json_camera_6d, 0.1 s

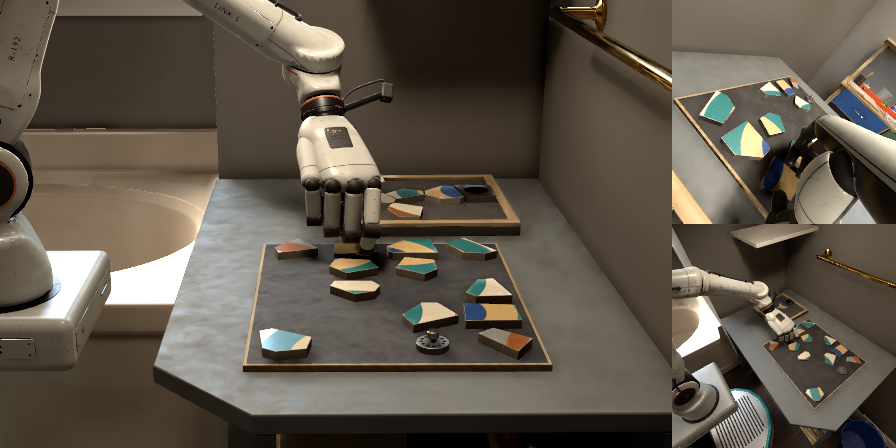R 24 37 1523, -1 95 32, 29 31 -91, 24, tips 24 36 155, 24 99 157, 9 62 105, -14 57 94, -31 55 85. Base. Camera 535, 0 -95 -32
{"arm": {"position": [0.024, 0.037, 1.523], "rotation": [0.956, -0.089, 0.280, 0.294, 0.306, -0.906], "gripper": 0.024, "thumb": [0.024, 0.036, 0.155], "index": [0.024, 0.099, 0.157], "middle": [0.009, 0.062, 0.105], "ring": [-0.014, 0.057, 0.094], "little": [-0.031, 0.055, 0.085]}, "base": [0.000, 0.000, 0.000]}

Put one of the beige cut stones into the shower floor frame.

{"arm": {"position": [0.024, 0.038, 1.524], "rotation": [0.956, -0.089, 0.280, 0.294, 0.306, -0.905], "gripper": 0.009, "thumb": [0.024, 0.038, 0.154], "index": [0.024, 0.096, 0.156], "middle": [0.009, 0.062, 0.105], "ring": [-0.014, 0.057, 0.093], "little": [-0.030, 0.055, 0.084]}, "base": [0.000, 0.000, 0.000]}
